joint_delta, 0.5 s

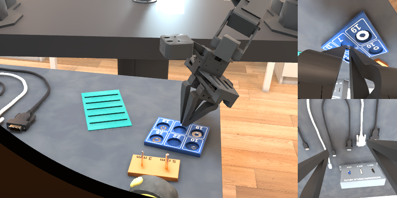R joints 17 18 84 2 79 17, 481 -338 181, -2 2 -100, 1 100 2, 66. L joints 33 52 59 22 52 -53, 543 79 31, 10 -42 -90, 97 25 0, 7. Camera 1110 1 396, -87 2 -49, 0 100 3

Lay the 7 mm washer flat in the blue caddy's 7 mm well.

L503516482499500501499
